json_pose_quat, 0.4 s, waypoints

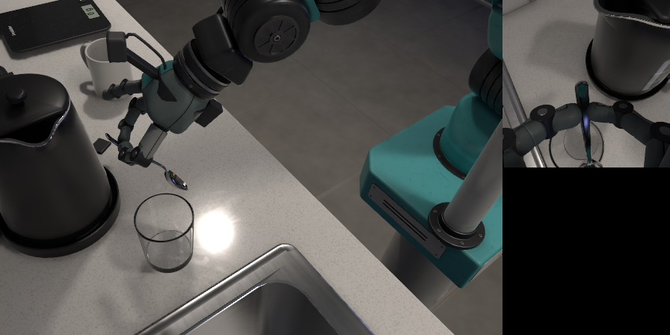R 194 605 210, 30 64 -71, 90 -43 -1, 3, tips 0 -11 107, 19 77 115, 0 7 110, -19 79 115. Camera -186 723 603, 51 -43 -75, -59 -80 5
{"arm": {"position": [0.194, 0.605, 0.210], "rotation": [0.206, -0.783, -0.492, -0.320], "gripper": 0.003, "thumb": [0.000, -0.011, 0.107], "index": [0.019, 0.077, 0.115], "middle": [0.000, 0.007, 0.110], "ring": [-0.019, 0.079, 0.115]}}

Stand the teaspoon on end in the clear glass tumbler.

{"arm": {"position": [0.188, 0.623, 0.209], "rotation": [0.206, -0.795, -0.431, -0.375], "gripper": 0.000, "thumb": [0.000, -0.006, 0.104], "index": [0.019, 0.072, 0.119], "middle": [0.000, -0.004, 0.103], "ring": [-0.019, 0.074, 0.117]}}
